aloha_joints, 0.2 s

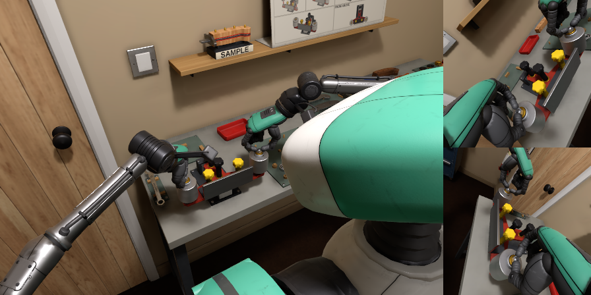R joints 116 58 -98 115 105 -51 -7, 476 -88 133, 4 5 -100, 47 88 6, 2, tips 18 35 107, 19 58 109, 7 45 63, -10 43 56, -22 41 51. L joints 106 66 -86 126 77 -62 35, 478 136 133, 5 -3 -100, -87 50 -6, 1, tips 17 -35 106, 19 -58 108, 7 -45 66, -10 -42 59, -21 -41 53. Torso joints 220. Base. Camera -24 263 627, 71 -34 -62, -46 -88 -5
[1.856, 1.149, -1.507, 2.191, 1.341, -1.081, 0.608, 0.01, 0.017, -0.035, 0.106, 0.019, -0.058, 0.108, 0.007, -0.045, 0.066, -0.010, -0.042, 0.059, -0.021, -0.041, 0.053, 2.024, 1.013, -1.718, 2.004, 1.829, -0.899, -0.124, 0.02, 0.018, 0.035, 0.107, 0.019, 0.058, 0.109, 0.007, 0.045, 0.063, -0.010, 0.043, 0.056, -0.022, 0.041, 0.051, 0.220, 0.000, 0.000, 0.000]

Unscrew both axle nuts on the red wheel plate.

[1.905, 1.036, -1.548, 2.247, 1.122, -1.362, 1.179, 0.00, 0.020, -0.055, 0.094, 0.023, -0.038, 0.095, 0.007, -0.045, 0.066, -0.010, -0.042, 0.058, -0.021, -0.041, 0.052, 1.875, 0.917, -1.575, 1.798, 2.112, -1.109, -0.717, 0.00, 0.021, 0.059, 0.088, 0.024, 0.032, 0.088, 0.006, 0.045, 0.064, -0.011, 0.043, 0.057, -0.022, 0.041, 0.051, 0.220, 0.000, 0.000, 0.000]
